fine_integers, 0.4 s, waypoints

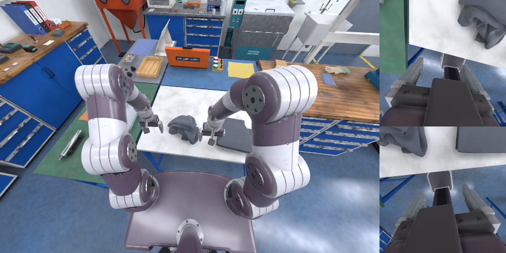R 338 -91 1083, 0 0 -100, 0 -100 0, 94. L 401 241 1044, 0 0 -100, 0 -100 0, 94. Base. Camera 13 4 1693, 55 3 -84, 5 -100 0
33803,-9104,108255,31411,1,-15,9400,40136,24147,104426,31412,-1,-15,9400,0,0,0

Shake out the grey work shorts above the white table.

34080,-8649,107806,31409,2,99,9100,40432,24117,104042,31314,-828,105,9400,0,0,0
